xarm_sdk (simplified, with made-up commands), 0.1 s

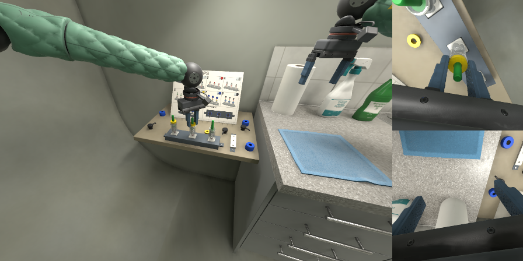R 599 -486 302, 0 0 -100, 0 100 0, 110. L 663 -33 105, 0 0 -100, -44 90 0, 28. Camera 148 -11 429, 81 -6 -58, -8 -100 0
right.set_servo_cartesian([598.7, -486.4, 301.7, 179.9, 0.0, -180.0])
right.set_gripper_position(850)
left.set_servo_cartesian([662.5, -32.7, 105.0, -179.9, 0.0, -154.2])
left.set_gripper_position(214)

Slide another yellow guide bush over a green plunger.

right.set_servo_cartesian([598.7, -486.4, 301.7, 179.8, 0.0, -180.0])
left.set_servo_cartesian([662.6, -32.6, 105.3, -179.8, 0.0, -154.2])
left.set_gripper_position(299)
